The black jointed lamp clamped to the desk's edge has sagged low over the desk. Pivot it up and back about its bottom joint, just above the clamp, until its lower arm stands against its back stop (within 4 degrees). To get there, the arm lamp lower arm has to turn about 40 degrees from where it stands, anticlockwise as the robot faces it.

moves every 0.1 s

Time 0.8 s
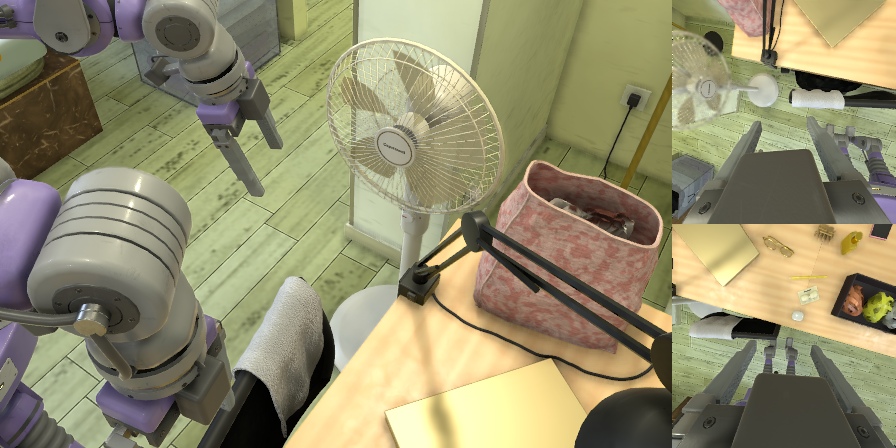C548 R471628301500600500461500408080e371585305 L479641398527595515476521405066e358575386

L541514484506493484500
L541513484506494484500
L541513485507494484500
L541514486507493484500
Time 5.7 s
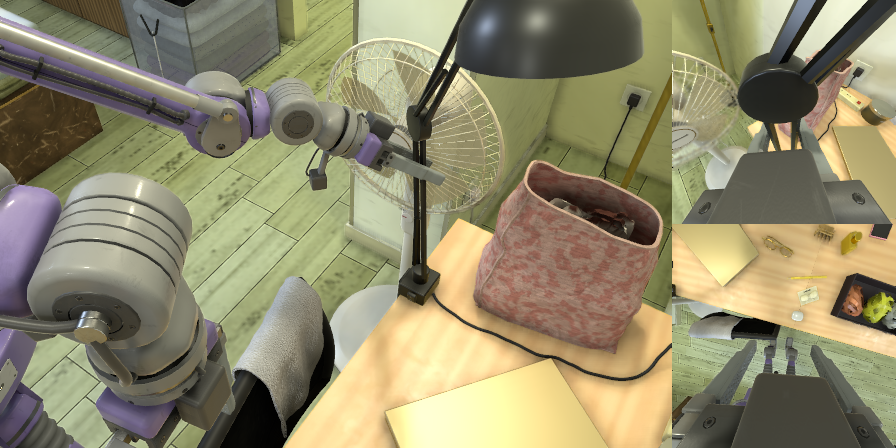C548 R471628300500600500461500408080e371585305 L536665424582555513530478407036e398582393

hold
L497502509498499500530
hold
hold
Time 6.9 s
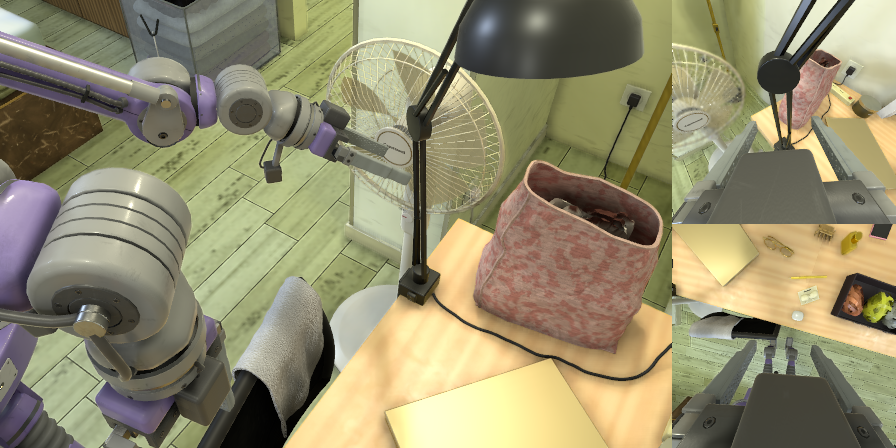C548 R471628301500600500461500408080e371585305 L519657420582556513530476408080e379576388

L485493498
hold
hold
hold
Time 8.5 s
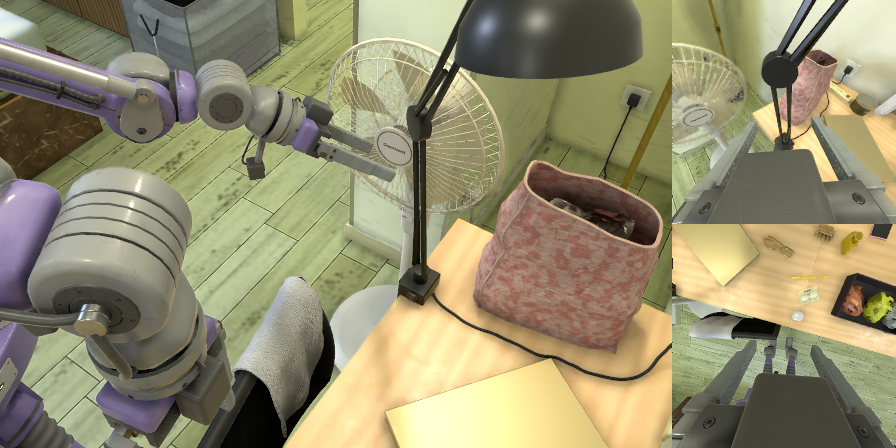C548 R471628301500600500461500408080e371585305 L515655419582556513530476408080e375575387

done
